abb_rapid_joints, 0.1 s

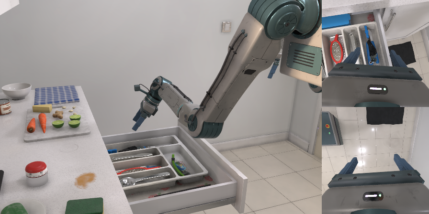R joints 42 5 78 17 -109 90, 720 -244 316, 17 20 -96, 98 5 18, 110. L joints 23 13 76 -20 -85 -111, 641 464 150, 18 53 -83, 96 -29 2, 90. Torso joints 920. Camera -626 795 702, 89 -31 -34, -33 -94 1
T_ROB_R: MoveAbsJ [41.7,5.2,77.5,16.9,-108.9,89.9], vmax, fine, tool0;
T_ROB_R: g_MoveTo 110.0;
T_ROB_L: MoveAbsJ [22.7,12.5,75.6,-20.0,-85.3,-110.5], vmax, fine, tool0;
T_ROB_L: g_MoveTo 89.6;
Set_torso [920.4];

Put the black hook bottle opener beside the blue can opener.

T_ROB_L: MoveAbsJ [20.5,11.0,80.0,-27.5,-82.6,-114.3], vmax, fine, tool0;
